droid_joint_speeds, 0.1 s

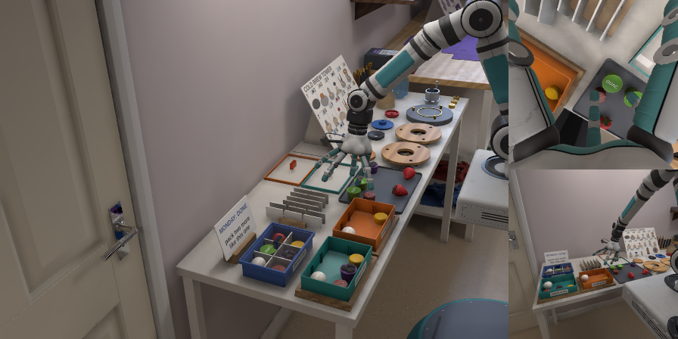R joints -6 14 122 19 41 105, 503 101 96, 5 23 -97, -40 -89 -23, 127, tips 0 -119 127, 112 -36 129, 42 58 147, -12 22 156, -112 -36 129. Torso joints 584. Base. Camera -2 1631 988, 43 -77 -47, -89 -46 -6

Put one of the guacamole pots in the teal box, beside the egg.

[0.00, 0.03, 0.00, 0.01, -0.04, -0.01, 0.19, 0.000, 0.000, 0.000, 0.000, 0.000, 0.000, 0.000, 0.000, 0.000, 0.000, 0.000, 0.000, 0.000, 0.000, 0.000, 0.000, 0.000, 0.000, 0.00]
